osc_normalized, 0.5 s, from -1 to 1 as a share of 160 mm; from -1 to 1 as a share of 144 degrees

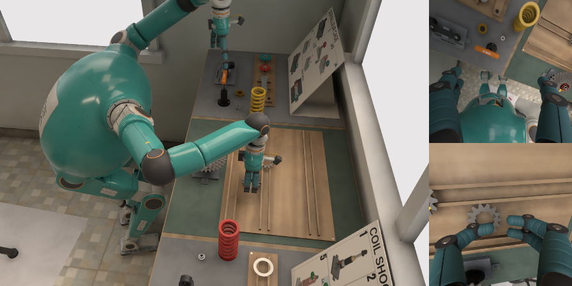R 440 -473 23, -4 -10 -99, -33 -94 11, 19, tips 0 -18 129, 12 17 131, -12 17 131. L 437 -53 251, 0 0 -100, 0 -100 0, 126, tips 0 75 145, 12 -74 147, -12 -74 147. Base. Camera 162 -1197 958, 16 70 -70, 98 -22 0

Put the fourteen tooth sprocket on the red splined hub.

[0.064, 0.141, 0.030, 0.035, -0.014, 0.000, 0.05, 0.000, -0.103, 0.049, 0.000, 0.101, 0.051, 0.000, 0.105, 0.050, 0.000, 0.000, 0.000, 0.000, 0.000, 0.000, -1.00, 0.000, 0.000, 0.000, 0.000, 0.000, 0.000, 0.000, 0.000, 0.000, 0.000, 0.000, 0.000]
